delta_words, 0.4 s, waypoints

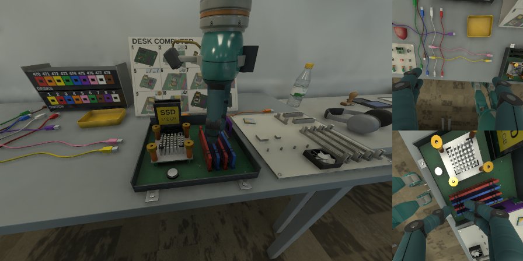R 35 132 209, 1 100 1, 20 -1 98, 23, tips 0 -21 145, 12 19 146, -12 19 146. L -425 -77 258, -1 100 0, 99 1 14, 126, tips 0 75 145, 12 -74 147, -12 -74 147. Base. Head -8 33. Camera 235, 0 54 84, 100 0 0

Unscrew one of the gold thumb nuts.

R left 90 cw 43 tipleft 1 open 1t500500500i500501500m500501500 L right 0 tipaway 0 B500500500 E502498
